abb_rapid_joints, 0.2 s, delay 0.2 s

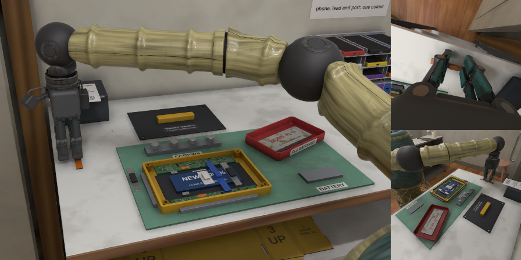R joints 104 -3 81 62 -72 -88 -27, 812 262 26, -1 1 -100, 100 2 -1, 31. Torso joints 393. Camera -31 285 513, 82 -31 -47, -33 -94 5
MoveAbsJ [104.3,-3.2,81.0,62.5,-72.4,-88.0,-26.7], vmax, fine, tool0;
g_MoveTo 31.2;
Set_torso [392.6];

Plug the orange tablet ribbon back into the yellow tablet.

MoveAbsJ [104.2,-3.1,80.8,62.7,-72.4,-87.7,-26.6], vmax, fine, tool0;
g_MoveTo 13.2;
